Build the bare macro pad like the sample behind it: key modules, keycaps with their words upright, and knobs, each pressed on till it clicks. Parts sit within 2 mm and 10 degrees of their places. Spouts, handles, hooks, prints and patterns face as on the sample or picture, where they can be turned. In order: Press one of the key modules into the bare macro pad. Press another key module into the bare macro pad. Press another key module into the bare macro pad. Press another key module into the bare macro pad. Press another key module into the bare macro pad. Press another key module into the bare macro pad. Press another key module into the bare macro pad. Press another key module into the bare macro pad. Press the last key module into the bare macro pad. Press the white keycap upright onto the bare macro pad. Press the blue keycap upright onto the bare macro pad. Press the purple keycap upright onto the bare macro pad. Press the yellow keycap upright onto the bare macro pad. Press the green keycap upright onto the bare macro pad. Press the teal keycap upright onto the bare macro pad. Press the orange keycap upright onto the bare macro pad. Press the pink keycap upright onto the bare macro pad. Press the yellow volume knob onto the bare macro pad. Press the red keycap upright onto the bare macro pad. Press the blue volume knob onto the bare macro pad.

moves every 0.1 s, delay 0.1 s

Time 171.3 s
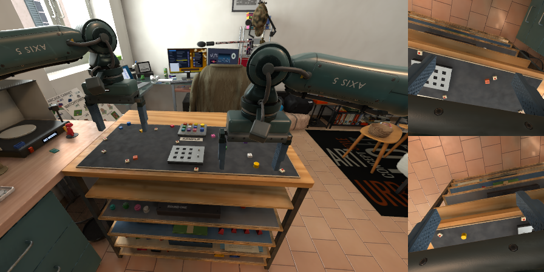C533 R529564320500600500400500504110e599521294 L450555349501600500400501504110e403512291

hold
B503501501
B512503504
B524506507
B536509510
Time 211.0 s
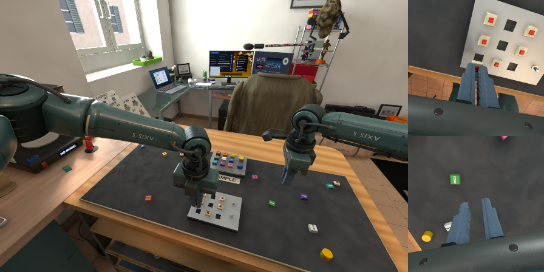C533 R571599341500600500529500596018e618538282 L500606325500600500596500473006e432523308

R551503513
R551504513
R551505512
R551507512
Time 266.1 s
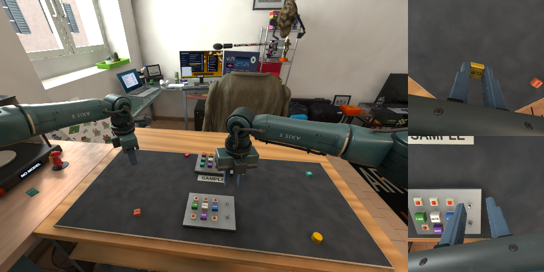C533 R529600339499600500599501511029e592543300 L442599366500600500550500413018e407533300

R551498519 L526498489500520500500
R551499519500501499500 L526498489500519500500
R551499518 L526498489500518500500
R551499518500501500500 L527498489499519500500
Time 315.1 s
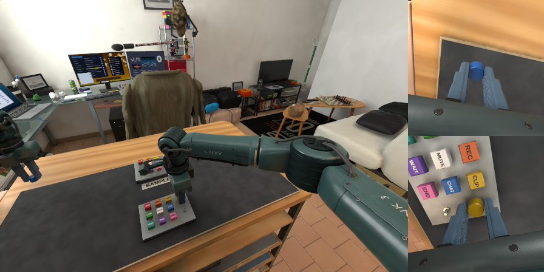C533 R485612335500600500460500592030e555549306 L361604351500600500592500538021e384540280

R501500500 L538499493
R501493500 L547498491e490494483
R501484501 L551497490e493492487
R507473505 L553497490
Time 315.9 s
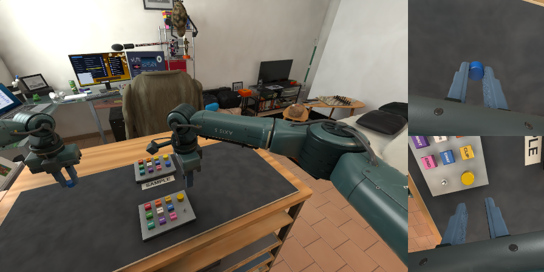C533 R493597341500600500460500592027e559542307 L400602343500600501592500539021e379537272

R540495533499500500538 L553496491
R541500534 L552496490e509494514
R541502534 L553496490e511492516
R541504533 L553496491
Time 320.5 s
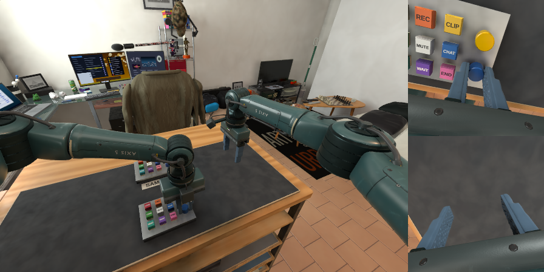C533 R530597371500600500460500592070e569542306 L490611325500600500592500540021e420537307

hold
L499501500
L499494500
L499485500
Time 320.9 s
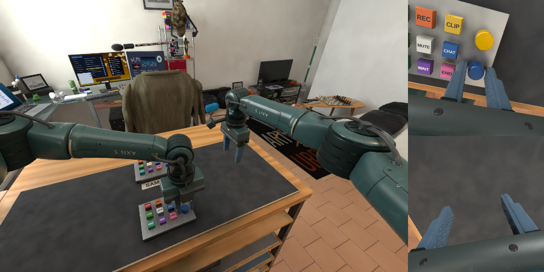C533 R530597371500600500460500592070e568542306 L490610326500600500592500540027e420537307

L494472502e495482496
L486463504
L476463508
L467470510500500500540
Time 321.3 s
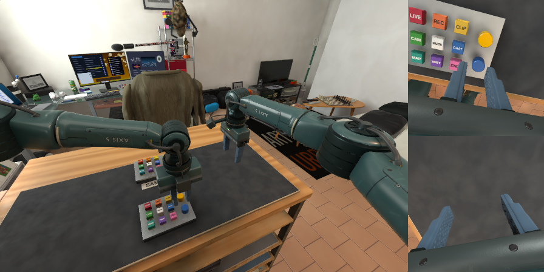C533 R530597371500600500460500592070e568542306 L487599327500600500592500540027e417530305

L459479513500500500540
L454484515500500500539
L451489516
L450492516
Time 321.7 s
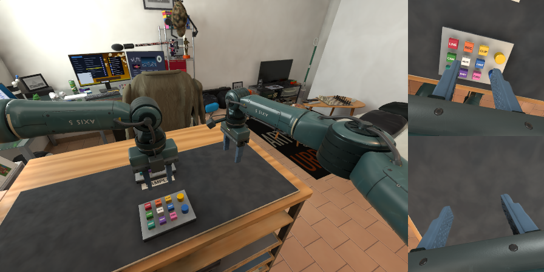C533 R530597371500600500460500592070e569542306 L468588333501600500592499540054e401527295

L450495516
L450498516
L450500516e482503483
L450501516e485500484
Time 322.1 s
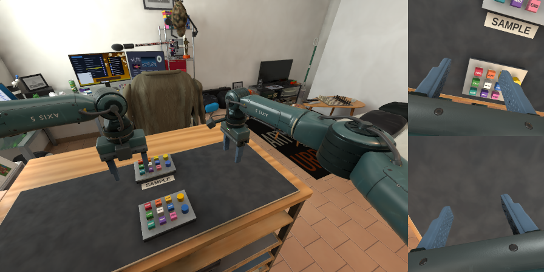C533 R530597371500600500460500592070e569542306 L450587339501600500592499540070e393529289

L451501516e488502487
L454501515
L460501513
L467501510
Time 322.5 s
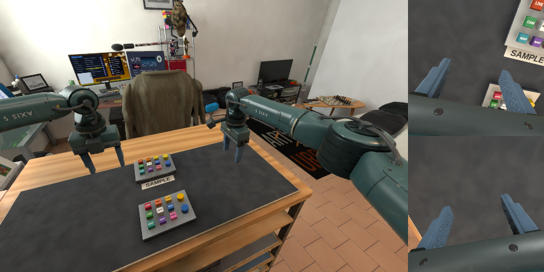C533 R530597371500600500460500592070e569542306 L429587346501600500592499540070e388530283

L477501507500500501500
L485501505
L493501503
hold
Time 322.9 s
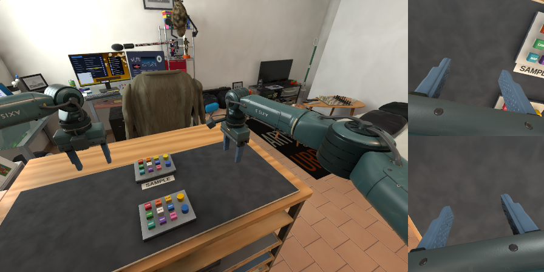C533 R530597371500600500460500592070e569542306 L418587349500600500592500540070e386531282

L500500500
hold
hold
hold
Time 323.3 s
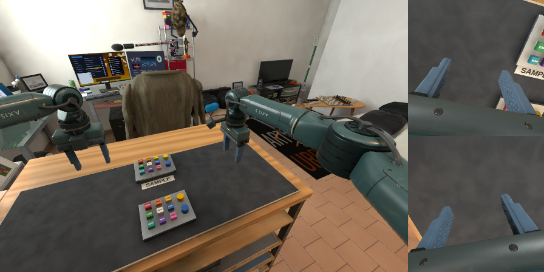C533 R530597371500600500460500592070e569542306 L418587349500600500592500540070e386531281

hold
hold
hold
hold
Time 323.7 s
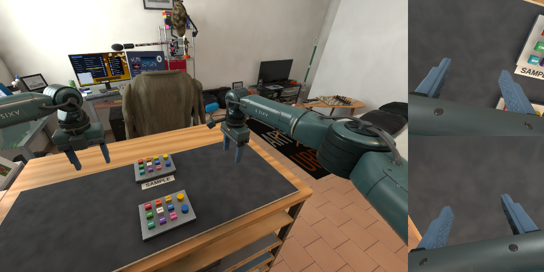C533 R530597371500600500460500592070e569542306 L418587349500600500592500540070e386531281

done
